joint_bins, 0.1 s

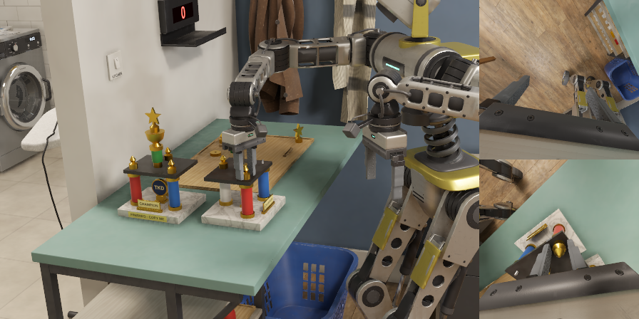R joints 91 13 -98 74 -87 83 -59, 504 -32 146, 0 0 -100, 88 48 0, 32. L joints 121 88 -111 128 97 -98 40, 308 350 229, 0 0 -100, 0 -100 0, 110. Torso joints 415. Base. Camera 937 1616 793, -23 -91 -34, -96 26 -5

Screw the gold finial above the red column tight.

127 128 129 128 127 129 86 74 128 128 128 128 128 128 128 255 128 128 128 128
